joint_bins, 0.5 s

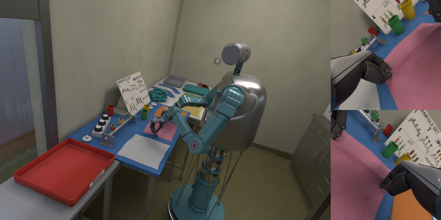R joints 28 26 -56 113 2 -86 61, 430 -108 25, 0 0 -100, 100 -5 0, 0, tips 11 48 119, 20 39 121, 5 62 124. L joints 17 13 -38 110 -4 -82 37, 441 92 25, 0 0 -100, -100 5 0, 0, tips 19 -45 121, 24 -60 125, 5 -55 124. Torso joints 382. Base. Camera 148 1208 724, 20 -89 -41, -94 -30 17

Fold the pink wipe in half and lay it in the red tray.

133 128 133 139 134 114 124 0 128 128 128 128 128 128 128 128 128 132 127 130 139 131 113 125 0 128 128 128 128 128 128 128 128 128 128 128 128 128
